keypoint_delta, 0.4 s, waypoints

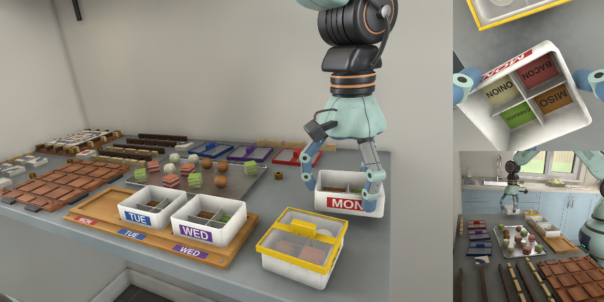R 173 231 418, -1 100 0, -15 0 99, 94, tips 0 -57 147, 46 26 147, -47 27 146. Base. Camera 1146, -4 34 94, 99 11 0

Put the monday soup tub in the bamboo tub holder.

R350468536497499513507500484t500506500i497496500m505494500 B500500500
